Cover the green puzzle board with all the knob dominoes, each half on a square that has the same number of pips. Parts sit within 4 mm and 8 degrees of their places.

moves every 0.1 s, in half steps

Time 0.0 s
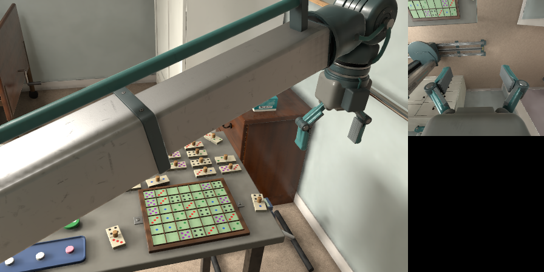C533 R559590387500600500597500525096e539539374

hold
B500497504
B500488515
B500475530
B500463544
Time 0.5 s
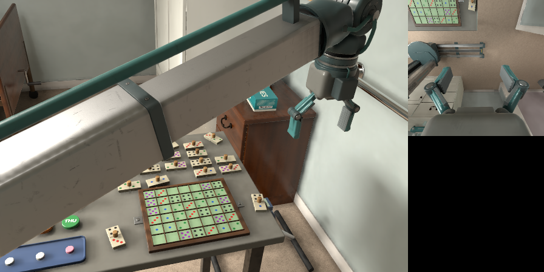C533 R557590400500600500595500530096e538539382

B498453556
B496446565
B493441571
B490439573
B487441572
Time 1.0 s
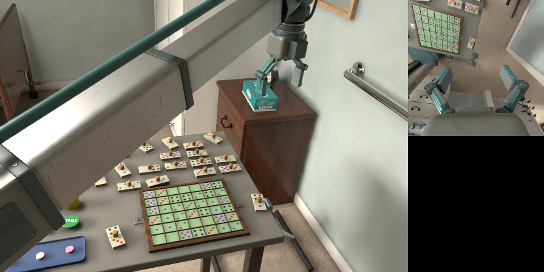C533 R547590443500600500586500551096e531539425

B484446568
B484454560
B485463550
B488473537
B492484522
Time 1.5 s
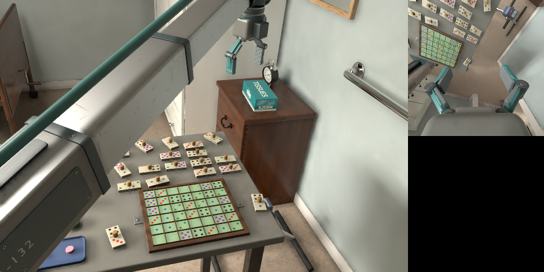C533 R530590475500600500573500568096e519539453

hold
hold
hold
hold
hold
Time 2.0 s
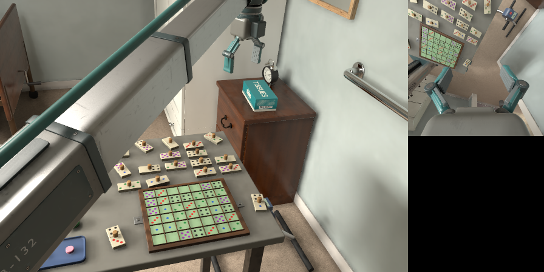C533 R529590475500600500573500569096e518539454

hold
hold
hold
R500508500500500500460
R500516500500500500460
R499534502500504500460
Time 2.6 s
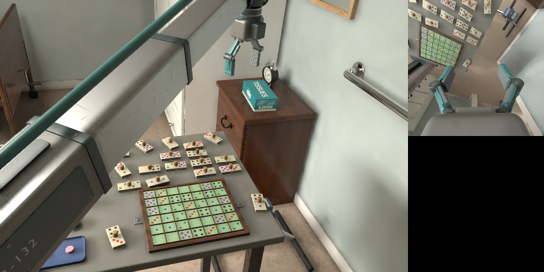C533 R529592475500600500573500569082e518540454

R498550503500508500460
R496568505500514500460
R493580505500518500465
R492592507500522500500
R491602508500524500500
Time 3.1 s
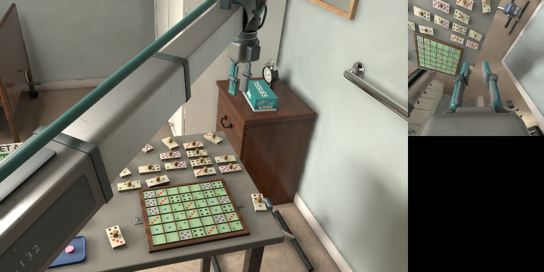C533 R528608476500600500580500559027e517553455

R491610508500526500500
R493616509500526500500
R491616508500526500500
R491618508500526500500
R491614508500528500500
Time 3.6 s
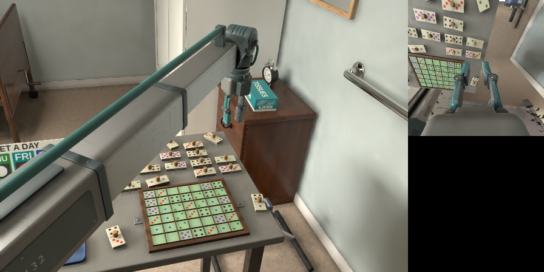C533 R527630478500600500590500544027e515575456

R491610508500528500500
R491602508500526500500
R491596508501526498500
R494582508501522498500
R495568506500520500500
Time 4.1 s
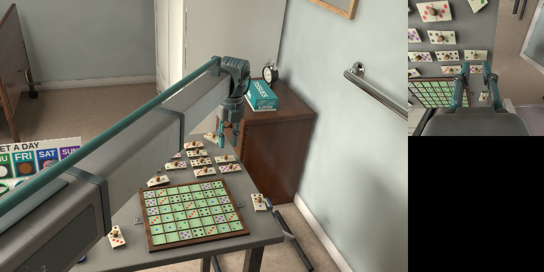C533 R525652480500600500597500526027e514594458

R498550503500514500500
R499534502
R500518500
R500508500
hold
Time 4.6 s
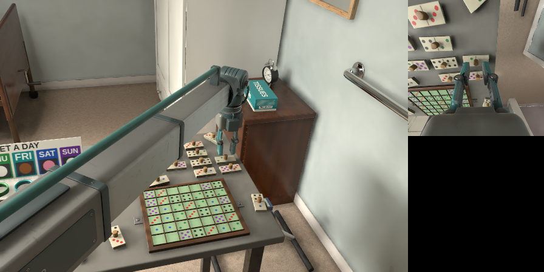C533 R524659480500600500598500520027e513601458

hold
R500518500
R500532500
R500534500
R500520500500500500481
hold
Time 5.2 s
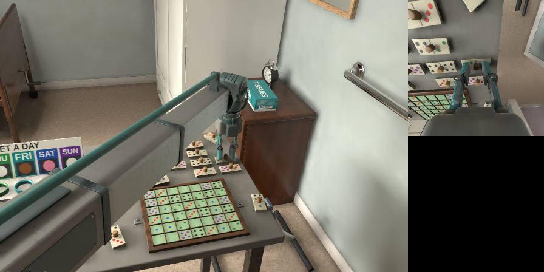C533 R524664480500600500598500520027e513605458

hold
hold
hold
hold
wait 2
R500494500500500500490
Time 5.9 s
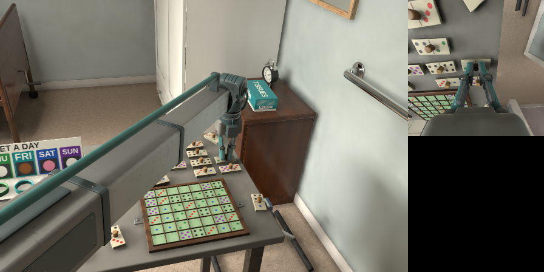C533 R524664480500600500598500520011e513605458

R500468497
R496440489
R486428469
R478436441
R465460409500498500500
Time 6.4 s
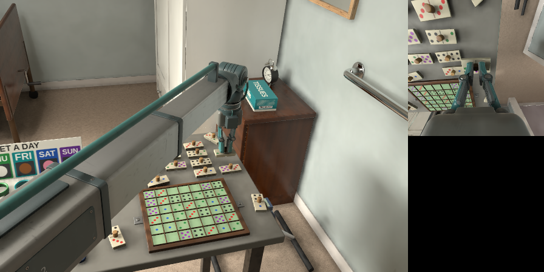C533 R523654476500600500598500520010e511596454

R455478380
R445492360500496500500
R441498349
R440500348499496502500
R441502346499496502500
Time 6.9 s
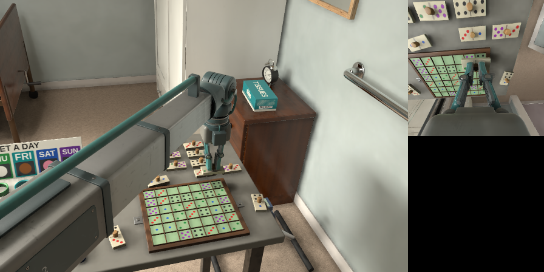C533 R512651447500600500597500522010e500593425

R441506349
R441510352500496500500
R447520367
R457526390
R471528424
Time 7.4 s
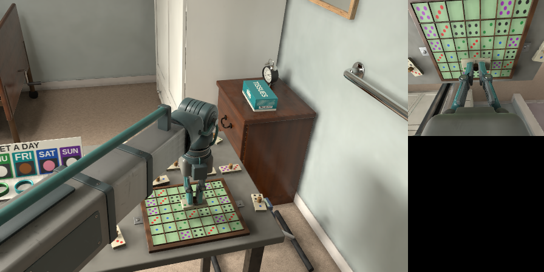C533 R500654417500600501597500525010e488595395

R483526454
R492516478
hold
hold
R500500500
R500500500500498500500
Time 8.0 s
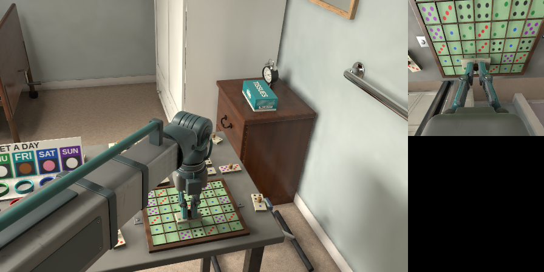C533 R497657411500600500597500525010e485598389

hold
hold
hold
R500504500
R503508500
R503514500
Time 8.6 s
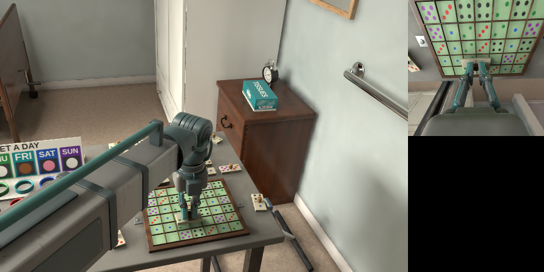C533 R498658411500600500597500526010e485599389

R503516500
R500518500
R498518499
R498514499
R500508500500500500515
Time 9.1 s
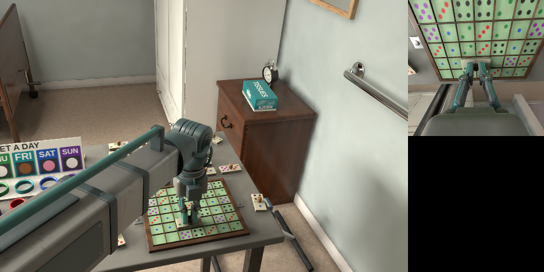C533 R498662411500600500597500526010e486602389

hold
hold
hold
hold
hold
R495478506
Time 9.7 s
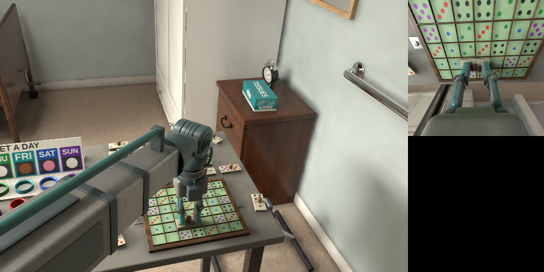C533 R498662411500600500597500526026e486602389

R490460515500498500500
R476452540500496500500
R462462564500492500500
R445476595500488500500
R434490616500486500500
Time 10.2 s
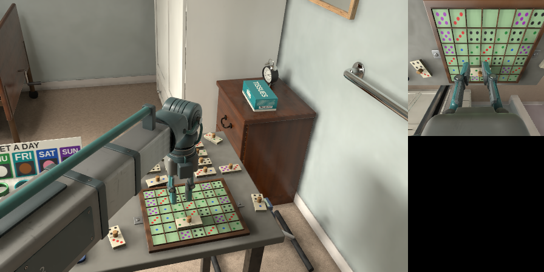C533 R491654423500600500595500530026e481595398

R427502628500486500500
R424510631500486500500
R431518619500486500500
R443526598500488500500
R462528567
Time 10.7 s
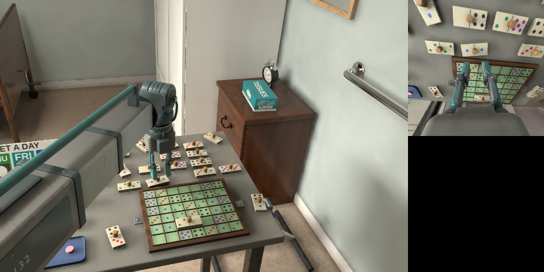C533 R476657448501600500592499540026e469598423

R476524540502496501500
R488514518
hold
hold
hold
R502516501
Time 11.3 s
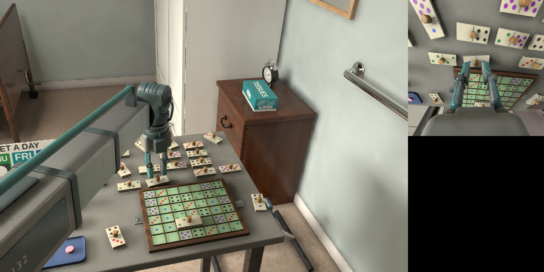C533 R474659452500600500591500541026e467600428

R502532501
R502532501
R500522500500500500481
hold
hold
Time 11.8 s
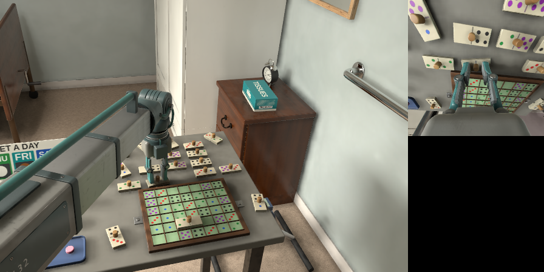C533 R474664452500600500591500541023e467605428

hold
hold
hold
R500494500
R501468498
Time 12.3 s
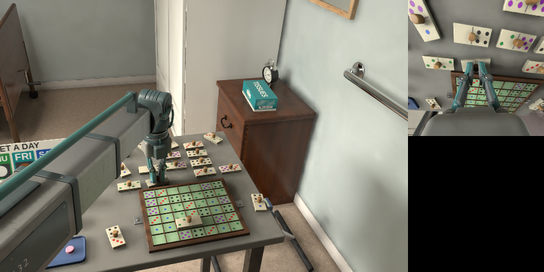C533 R474664452500600500591500541011e467604428

R501438496500496500500
R505428484500482500500
R510436465500464500500
R517460437499436502500
R524480412500412500500
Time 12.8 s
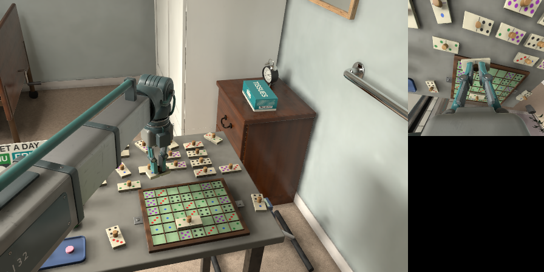C533 R476652447500600500582500557011e469594423

R529492390500392500500
R533500378498380499500
R533504378498376499500
R531510384498382499500
R526520403500400500500
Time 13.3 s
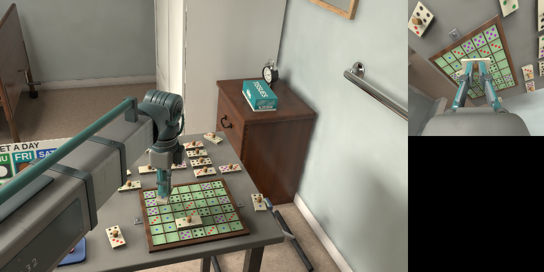C533 R482652422500600500512500599011e473594399

R520528426500424500500
R513530454500452500500
R506526477498474499500
R502516491
hold
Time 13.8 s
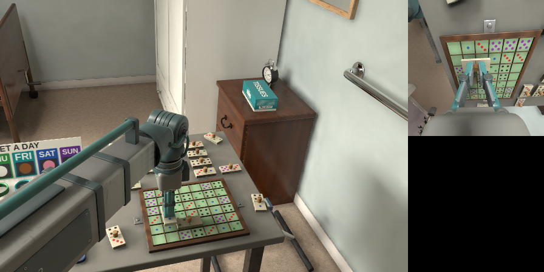C533 R485657412500600500476500597011e475598390

hold
hold
R500510500
R501518498
R501522498
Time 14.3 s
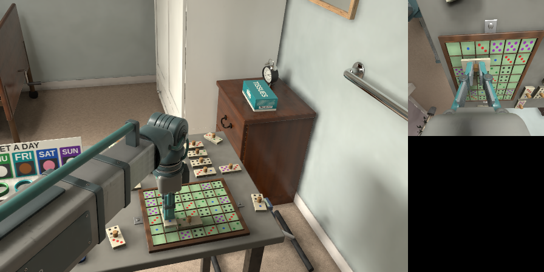C533 R485659412500600500476500597011e475599390

R503520500
R500514500
R500508500500500500515
R500504500
hold
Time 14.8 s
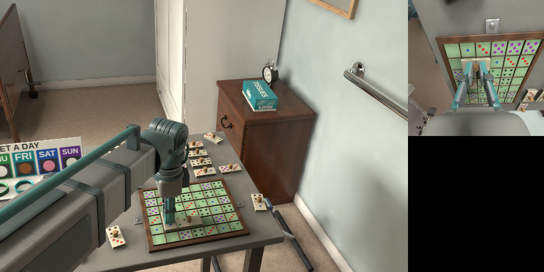C533 R485662412500600500476500597018e475602390

hold
hold
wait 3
R500478500
R499458502
R498452503
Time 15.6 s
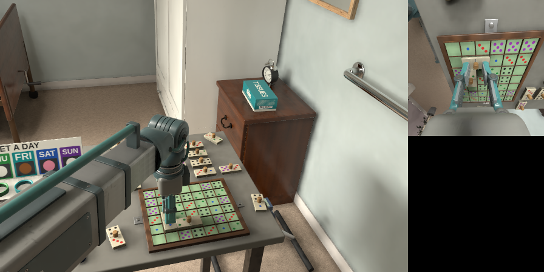C533 R485659412500600500476500597026e475599390

R494462508500498500500
R481478524500494500500
R467490545500490500500
R446496575500486500500
R429500597500482500500
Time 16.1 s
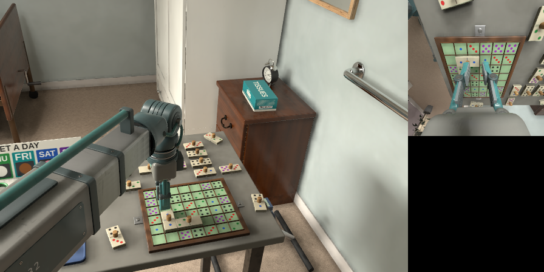C533 R480654419500600500471500596026e471595396

R416500612502480501500
R411500619502478501500
R410500623502478501500
R410500623500478500500
R412504621500478500500
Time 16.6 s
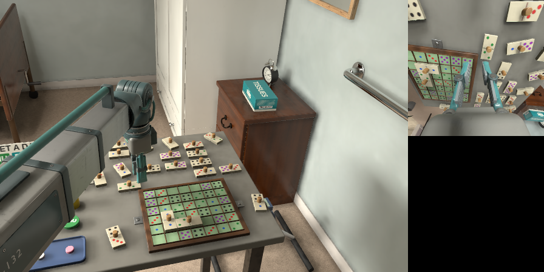C533 R462654444500600500456500590026e456595420

R416510612500478500500
R431518593502482501500
R447526570502486501500
R468528544
R483524522
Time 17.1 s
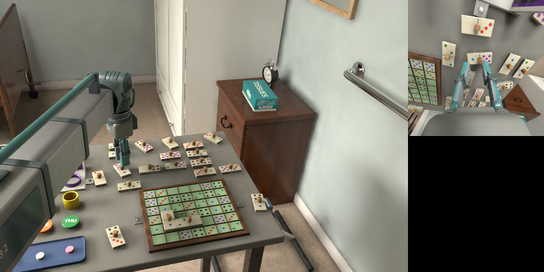C533 R448657463500600500445500584026e445599438

R494514508
hold
R500502500
hold
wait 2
R500516500
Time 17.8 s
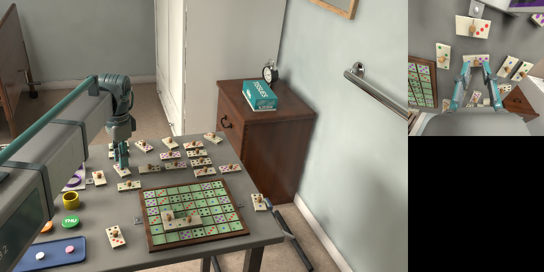C533 R447659464500600500445500584026e444601439

R500530500
R499532502
R499520502500500500481
R500508500
hold
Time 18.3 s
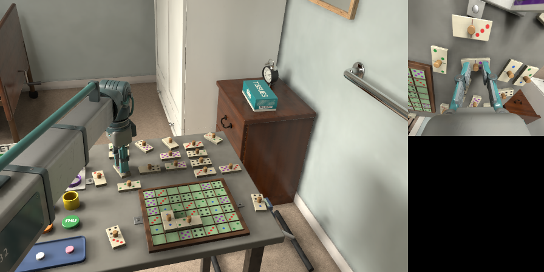C533 R447664464500600500445500584021e444604439

hold
hold
hold
R500496500
R502468497
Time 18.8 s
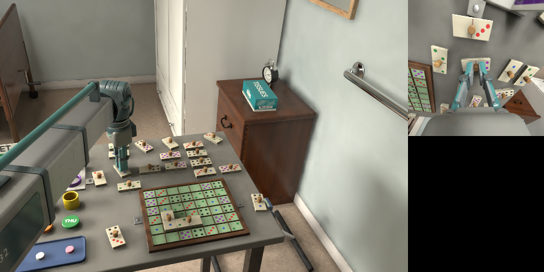C533 R447664464500600500445500584011e444604439

R508438493
R526428480500502500500
R549436464500506500500
R580460444499510502500
R605480425500514500500
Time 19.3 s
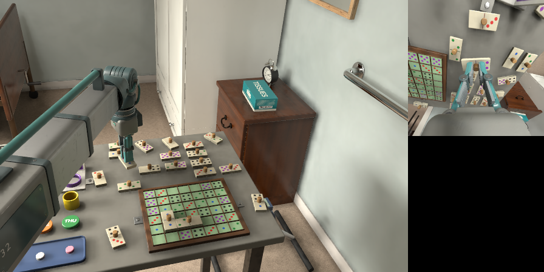C533 R454652459500600500448500585011e450594434

R621494412500516500500
R627498407498518499500
R631500405498518499500
R631500405498518499500
R633500403500516500500
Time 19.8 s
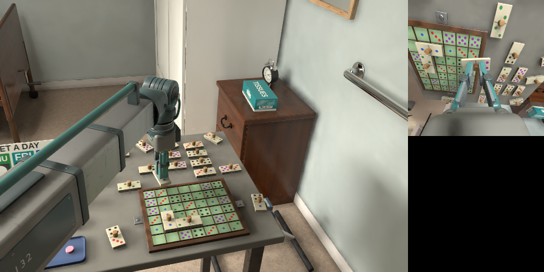C533 R481651439500600500459500591011e473593416

R631500405500518500500
R631504405498518499500
R629510408498518499500
R614520417498514499500
R596528430500512497500
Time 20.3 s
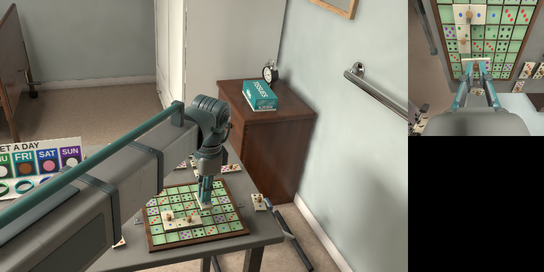C533 R509653419499600500471500596011e497594398

R566530453500508497500
R540526473
R518516486
hold
hold
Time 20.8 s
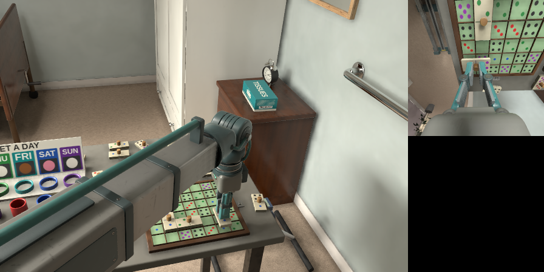C533 R518657412500600500474500597011e504598392

hold
hold
R500510500500502500500
R500518500
R502524501
R502520501
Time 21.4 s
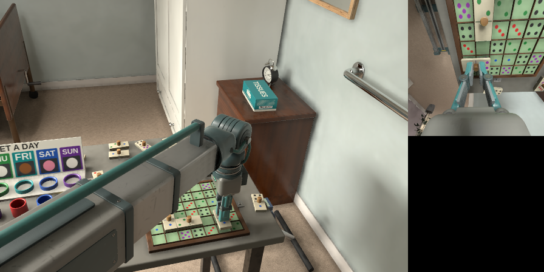C533 R518660412500600500475500597011e504600392

R500514500
R500508500500500500515
hold
R500502500
hold
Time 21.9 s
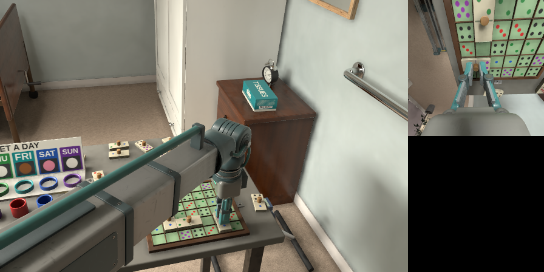C533 R518662413500600500475500597013e504602392

hold
hold
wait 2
R499470502
R499444504
R498434522500496500500
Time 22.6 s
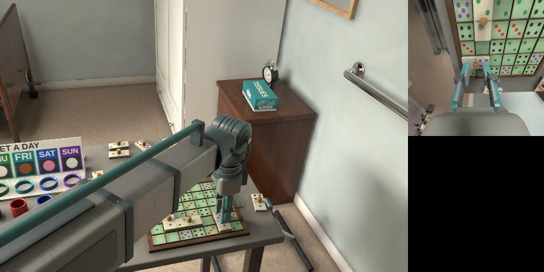C533 R518659413500600500475500597026e504599392

R500446546500492500500
R498470583499486502500
R498486616500482500500
R496496640500478500500
R497500656500476500500
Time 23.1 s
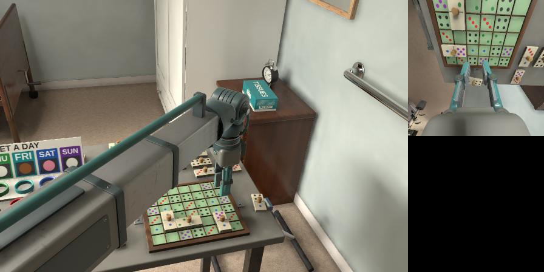C533 R518651427500600500467500594026e504593409

R497500661500476500500
R495500664502474501500
R495500664502474501500
R495500664502474501500
R496500663500474500500
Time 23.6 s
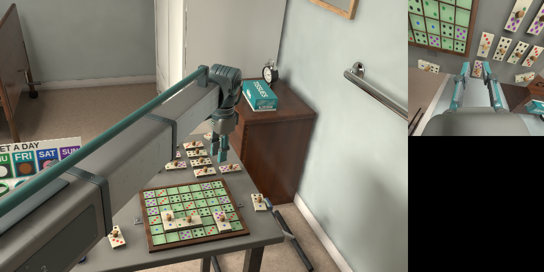C533 R517651466500600500448500586026e506593443

R496502663500474500500
R496506663501474498500
R497514658503476500500
R496528640502478501500
R497540617502482501500
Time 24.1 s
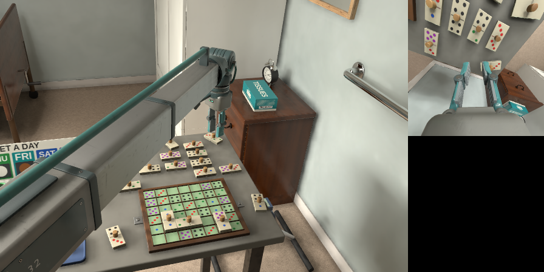C533 R516653500500600500433500574026e507595477

R497542582500488500500
R499536550501492498500
R500522523
R499510507
hold
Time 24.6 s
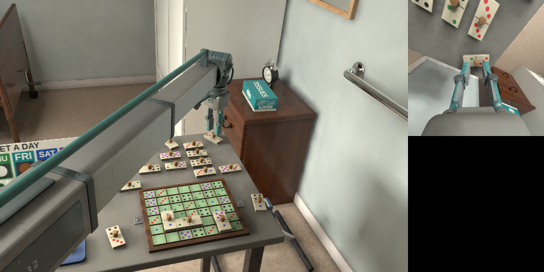C533 R516659511500600500429500570026e507601488

hold
R500500500
hold
R500508500
R500524500
R500532500
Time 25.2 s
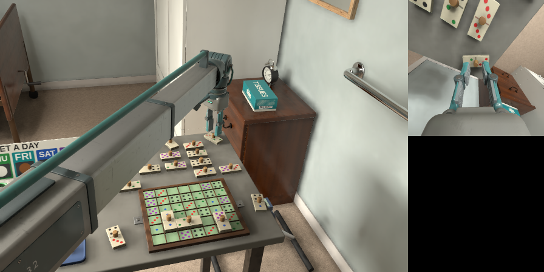C533 R516660511500600500429500570026e507602488

R502528501
R502514501500500500481
hold
R500500500
hold
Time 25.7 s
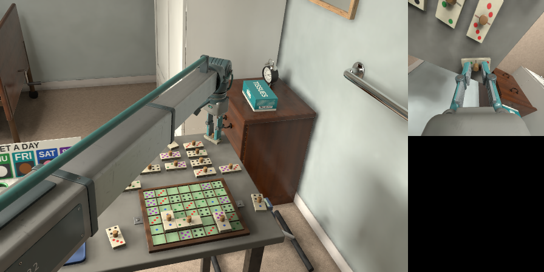C533 R516664511500600500429500570016e507605488

hold
hold
hold
hold
R500482500
R500452497
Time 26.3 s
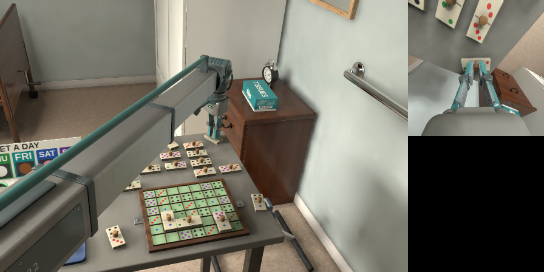C533 R516664511500600500429500570011e507605488

R501430486500502500500
R503430467499506502500
R507448437499510502500
R509470405500516500500
R513488375500520500500
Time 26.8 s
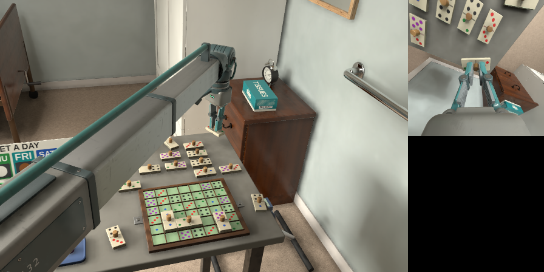C533 R517652502500600500432500574011e507594479

R516496354500524500500
R519500344500524500500
R516500342500524500500
R517500340500524500500
R514500340497526500500
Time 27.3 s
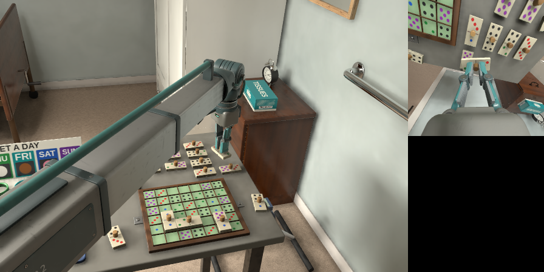C533 R520651470500600501447499584011e509593447

R517500340497526500500
R515500339497526500500
R517502340500526500500
R516506342500526500500
R514514353500524500500
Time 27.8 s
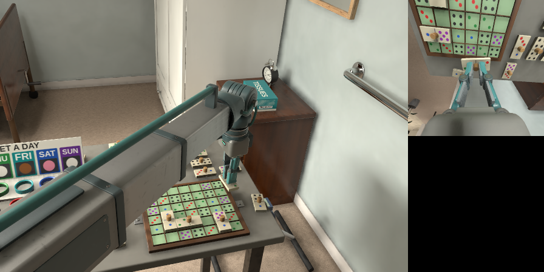C533 R524651435500600500464499593011e510594414

R513524370498520499500
R511530402498514499500
R507528437498510499500
R503520467
R501512486
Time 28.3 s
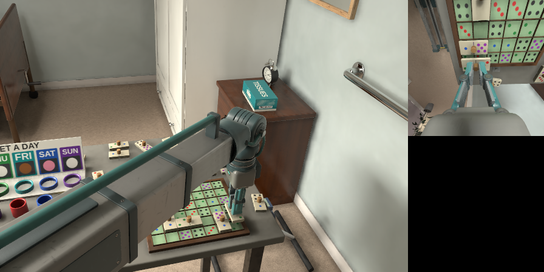C533 R526657415500600500474500597011e511598395

hold
hold
hold
R502510501
R502520501
